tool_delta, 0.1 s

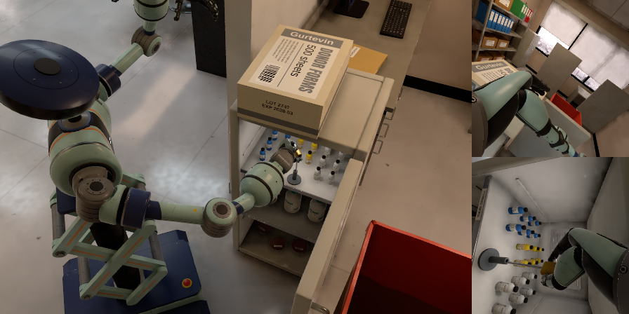R 226 1158 1070, 68 66 33, -39 -7 92, 15, tips 15 26 124, 15 68 125, 6 43 69, -10 41 62. L -125 618 1152, 23 38 -89, -97 1 -25, 96, tips 15 12 123, 21 -106 124, 4 -106 125, -13 -107 122. Camera 2038, -1 74 68, 100 1 0

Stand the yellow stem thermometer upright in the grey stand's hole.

R501502501500500500485t500503499i500497499m500500500r500500500 L500500500500500500500
